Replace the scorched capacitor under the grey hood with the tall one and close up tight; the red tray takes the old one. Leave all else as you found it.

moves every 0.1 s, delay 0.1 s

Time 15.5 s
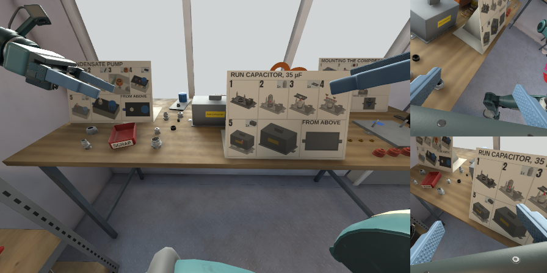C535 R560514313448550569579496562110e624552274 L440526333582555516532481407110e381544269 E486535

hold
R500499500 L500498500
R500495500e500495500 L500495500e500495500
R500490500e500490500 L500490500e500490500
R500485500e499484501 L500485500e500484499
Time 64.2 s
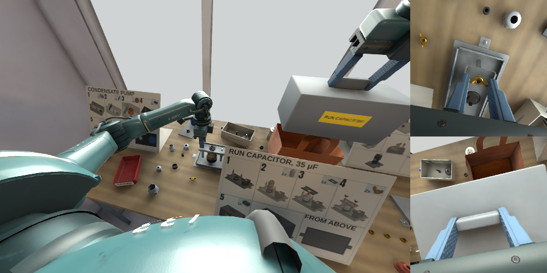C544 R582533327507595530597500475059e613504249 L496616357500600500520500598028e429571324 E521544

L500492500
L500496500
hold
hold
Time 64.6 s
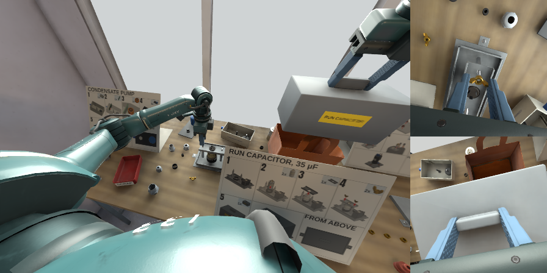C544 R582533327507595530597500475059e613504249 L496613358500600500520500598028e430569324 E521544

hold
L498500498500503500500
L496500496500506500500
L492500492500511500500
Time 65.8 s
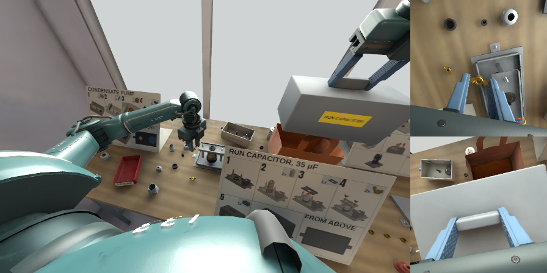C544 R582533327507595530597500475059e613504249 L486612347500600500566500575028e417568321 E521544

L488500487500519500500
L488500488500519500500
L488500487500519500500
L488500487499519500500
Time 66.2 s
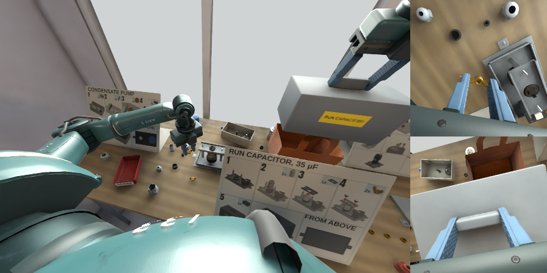C544 R582533327507595530597500475059e613504249 L481612342500600501585500553028e411566318 E521544

L488500487499518500500
L488500488500518500500
L488500487500519500500
L488500487500519500500
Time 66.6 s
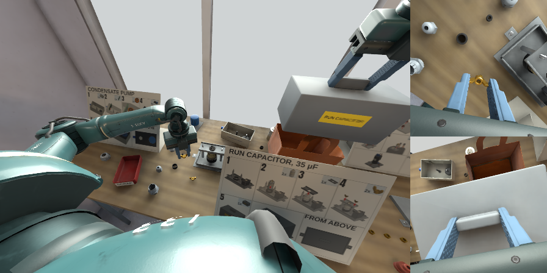C544 R582533327507595530597500475059e613504249 L476612336500600500596500528028e405564315 E521544

L489500488500518500500
L489502489500518500500
L491505490500519500500
L493510492500519500500
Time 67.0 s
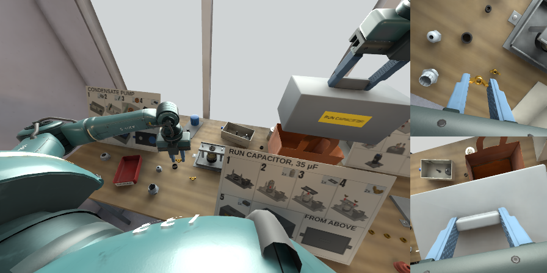C544 R582533327507595530597500475059e613504249 L471613331500600500600500501028e400562312 E521544

L495514494500519501500
L496516496500519500500
L496516497500519500500
L496516496501518500500
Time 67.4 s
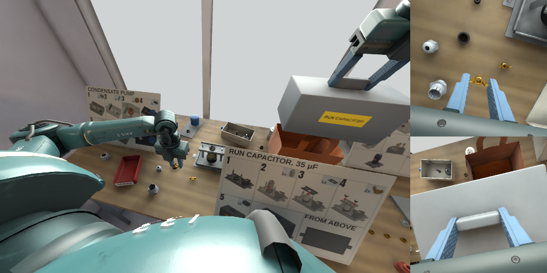C544 R582533327507595530597500475059e613504249 L469619329500600500596500472028e397562310 E521544

L497516496501518500500
L497517496500519500500
L496516497500519500500
L496517496500519500500
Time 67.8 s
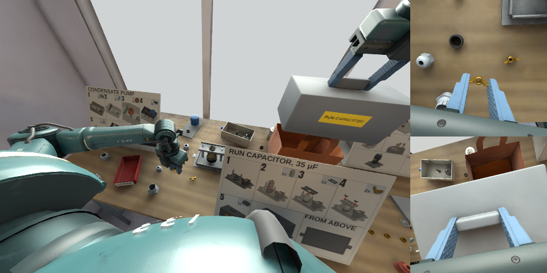C544 R582533327507595530597500475059e613504249 L468626328500600500585500447028e396564308 E521544

L496517496500518500500
L497516496500518500500
L497516497500518500500
L497515497500516500500
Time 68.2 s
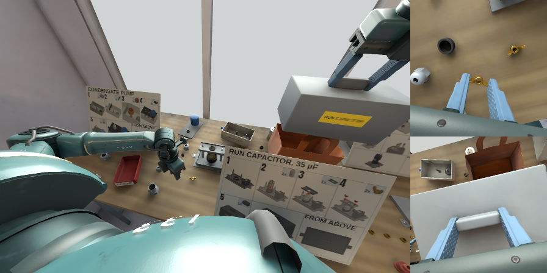C544 R582533327507595530597500475059e613504249 L466633326500600500568500426028e395565307 E521544

L498515497500513500500e499500500
L499513499501508499500
L499511500
L499508499500501500500
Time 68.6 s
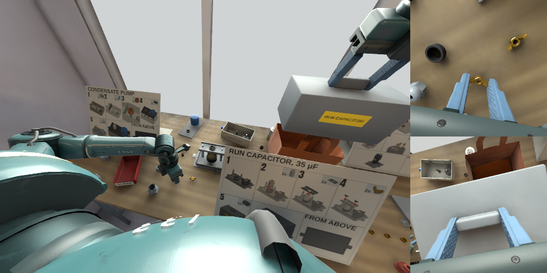C544 R582533327507595530597500475059e613504249 L466639325500600500555500416028e395565307 E521544

L500505499
hold
hold
L500504500499500500515
L500504500500500500512
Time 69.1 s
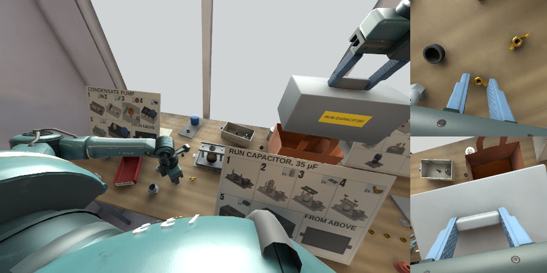C544 R581533327507595530597500475059e613504249 L465640325500600500554500416028e395566307 E521544

hold
L500499499500499500500
hold
L500494500
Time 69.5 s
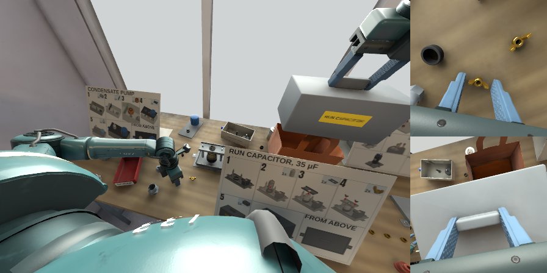C544 R582533327507595530597500475059e613504249 L466641325500600500554500416040e395566307 E521544

L501487501500501500530
L504474503500503498500
L507464505501507496500
L512457508501513493500
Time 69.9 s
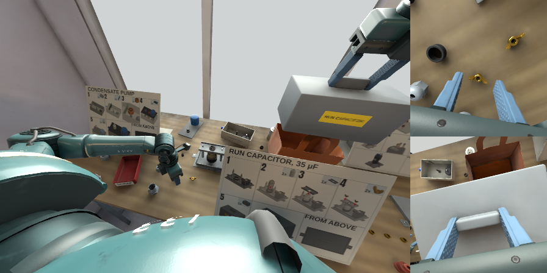C544 R582533327507595530597500475059e613504249 L466635326501600500553500415052e395564307 E521544

L516455511502519491500
L522462515502520490500
L528472519502520490500
L536485525501519490500
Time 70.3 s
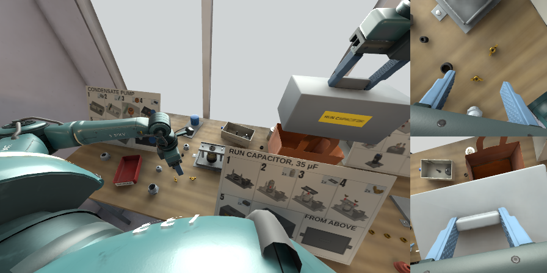C544 R582533327507595530597500475059e613504249 L473617330513599501531497405070e394559308 E521544

L541494529502519490500
L543499531502519490500
L544500531502519490500
L543501531502518490500
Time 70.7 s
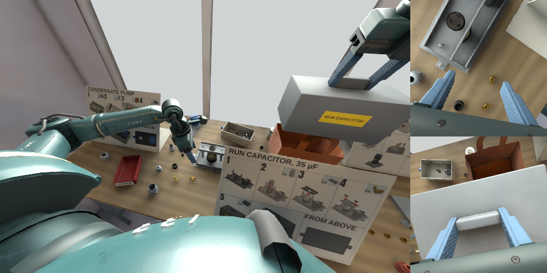C544 R582533327508595530597500475059e613504249 L489613341527596497503496400070e404562316 E521544

L538501528502517491500
L529500521502513492500
L519500513501508495500
L509500507501504498500
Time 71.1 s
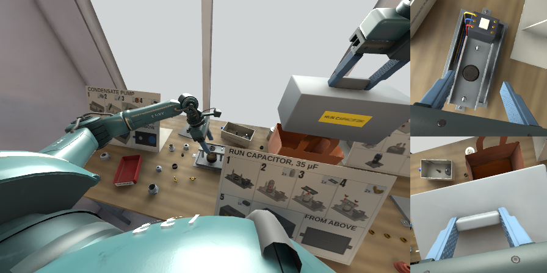C544 R582533327507595530597500475059e613504249 L505614353538592491479499402070e418566322 E521544

hold
hold
hold
hold
hold
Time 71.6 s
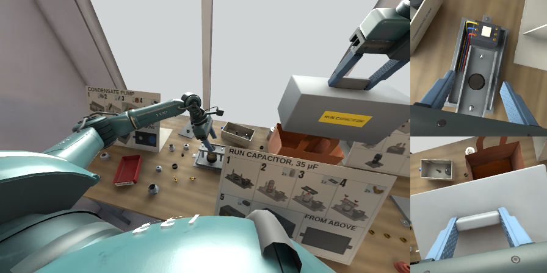C544 R582533327507595530597500475059e613504249 L508614355539591490475500403070e421566323 E521544

L499500499
hold
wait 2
L500507500500500500492
L500513501
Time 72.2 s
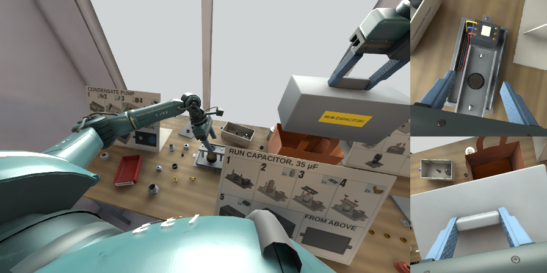C544 R582533327507595530597500475059e613504249 L507614354539591490475500403070e421566323 E521544

L500517500
L500514501
L500509500
L500503500
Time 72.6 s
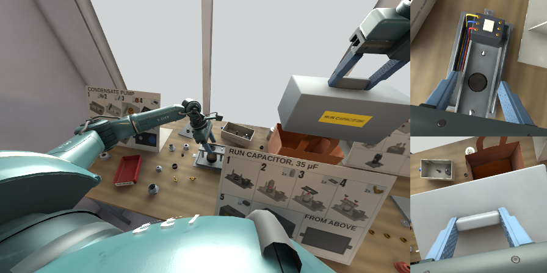C544 R582533327507595530597500475059e613504249 L507620355539591490475500403062e421569322 E521544

hold
hold
L500500500500500500460
L500500500500500500460
L500500500500500499460
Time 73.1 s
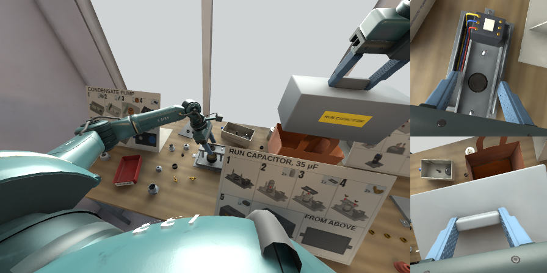C544 R582533327507595530597500475059e613504249 L507621355539591490475500403058e421569322 E521544

L500500500500500499460
L500500500500500500490
L500500500500500500490
L500498500500500500490
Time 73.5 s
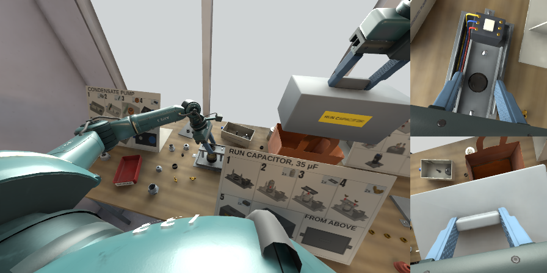C544 R582533327507595530597500475059e613504249 L507621355540591490475500403049e421569322 E521544

L500495500
L500489500
L500483500
L500482500
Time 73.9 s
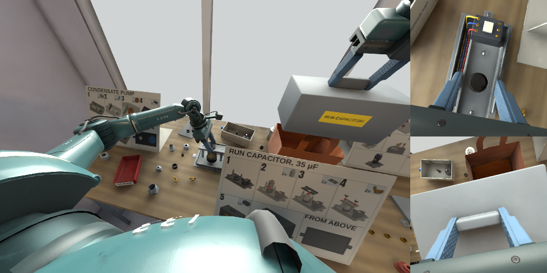C544 R582533327507595530597500475059e613504249 L507618355540591490475500403049e421568322 E521544

L500486500
L500492499
hold
hold
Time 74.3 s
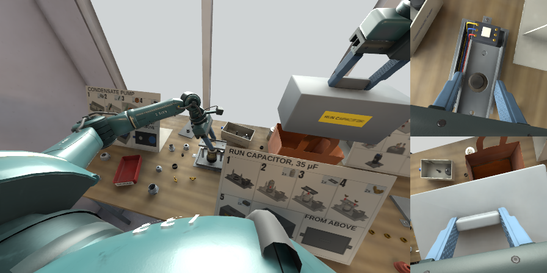C544 R582533327507595530597500475059e613504249 L508613354540591490475500403049e421566323 E521544

hold
L496500493e494496499
L492500484
L486499472
L481500461
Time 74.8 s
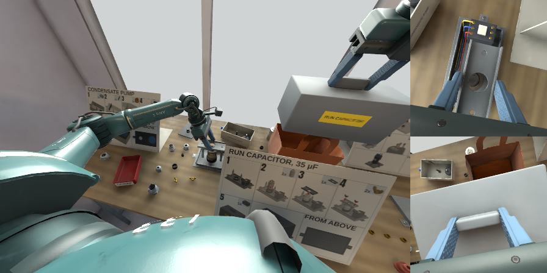C544 R582533327507595530597500475059e613504249 L506613351540591490475500403049e417565322 E521544

L478500454
L477500451
L476500450
L476500451
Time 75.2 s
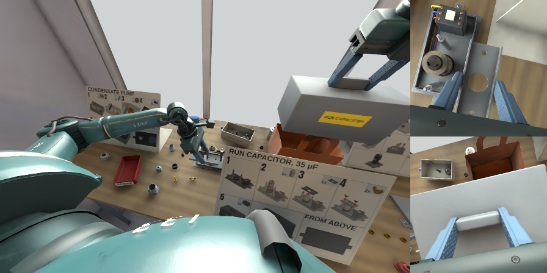C544 R582533327507595530597500475059e613504249 L497613333540591491475501403049e404564315 E521544

L476501451
L478503453
L482513459
L486524469
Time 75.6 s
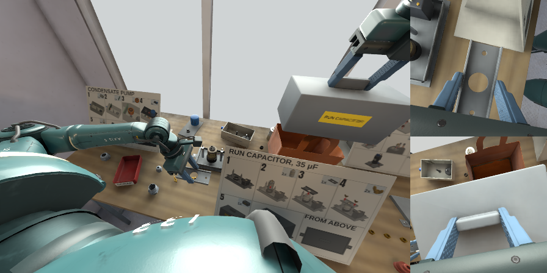C544 R582533327507595530597500475059e613504249 L487613313540591490475501403049e391560305 E521544

L491538481
L494547490
L497546495
L498538497
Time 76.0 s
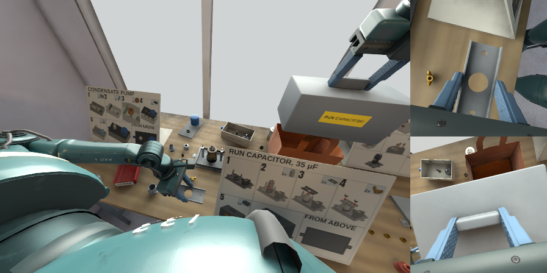C544 R582533327507595530597500475059e613504249 L483628304540591490475500403049e388562300 E521544

L499526498
L499518499e503505501
L499509500
L500505500
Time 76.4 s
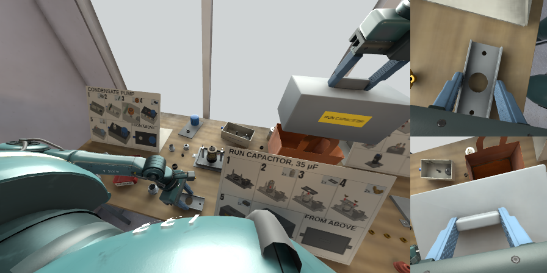C544 R582533327507595530597500475059e613504249 L482640303540591490475500403049e389567300 E521544

hold
hold
L500504500500500501517
hold
hold
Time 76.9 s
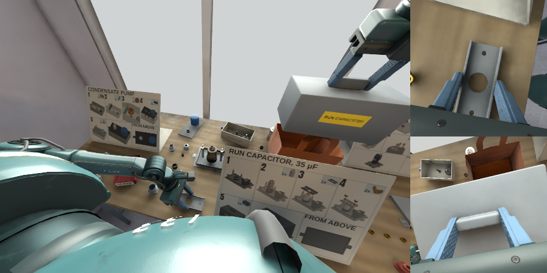C544 R582533327507595530597500475059e613504249 L482641303539591490475500403053e390567300 E521544

hold
hold
L500497497
L500490498500500500503
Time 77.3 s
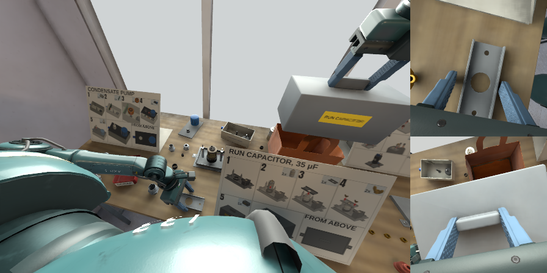C544 R582533327507595530597500475059e613504249 L482641303539591490475500403065e390567300 E521544

L502475503501498499500
L503463507500495499500
L505455511500490500500
L507454514500486500500
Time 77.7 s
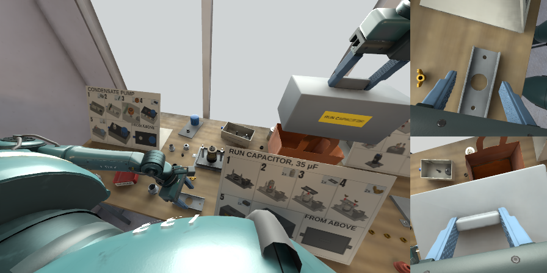C544 R582533327507595530597500475059e613504249 L483632304540591491478500402066e388563300 E521544

L510458520500485499500
L513466526499486499500
L517480534499486500500
L521491542500486500500e522507521
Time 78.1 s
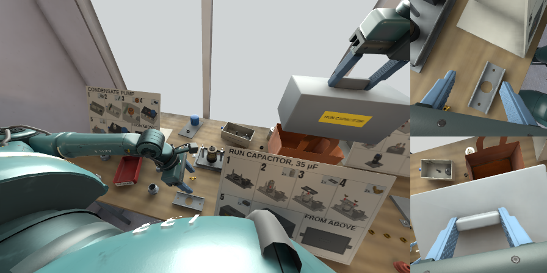C544 R582533327508595530597500475059e613504249 L487614312542591499498500400068e390560303 E521544

L523497546500486499500e526509521
L523499548500486499500
L522500548500486500500
L523500548501486500500
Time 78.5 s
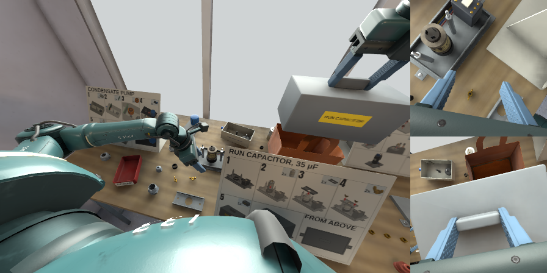C544 R582533327508595530597500475059e613504249 L496612331541591507519499402068e400564312 E521544

L522501545501486500500
L519502542501487499500
L514503531501490499500
L509503519501494500500
